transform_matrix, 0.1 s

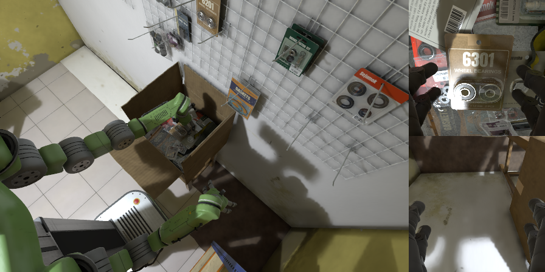R 522 -256 899, 34 3 -94, -10 99 0, 126, tips 18 -74 147, 18 74 147, -18 74 147, -18 -74 147. L 657 171 769, 1 1 -100, 10 -100 -1, 99, tips 18 58 147, 18 -58 146, -18 -58 147, -18 58 146. Camera 369 -281 1913, 27 26 -93, 75 -66 3
right matrix: -0.934 -0.103 0.343 0.522 -0.096 0.995 0.035 -0.256 -0.345 -0.001 -0.939 0.899; gripper: 0.126; thumb: 0.018 -0.074 0.147; index: 0.018 0.074 0.147; middle: -0.018 0.074 0.147; ring: -0.018 -0.074 0.147
left matrix: 0.995 0.096 0.012 0.657 0.096 -0.995 0.013 0.171 0.013 -0.012 -1.000 0.769; gripper: 0.099; thumb: 0.018 0.058 0.147; index: 0.018 -0.058 0.146; middle: -0.018 -0.058 0.147; ring: -0.018 0.058 0.146

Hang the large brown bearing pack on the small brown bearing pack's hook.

right matrix: -0.934 -0.103 0.343 0.522 -0.096 0.995 0.035 -0.256 -0.344 0.000 -0.939 0.898
left matrix: 0.996 0.087 0.025 0.656 0.087 -0.996 0.011 0.171 0.026 -0.009 -1.000 0.753; gripper: 0.100; thumb: 0.018 0.057 0.147; index: 0.018 -0.058 0.147; ring: -0.018 0.058 0.147
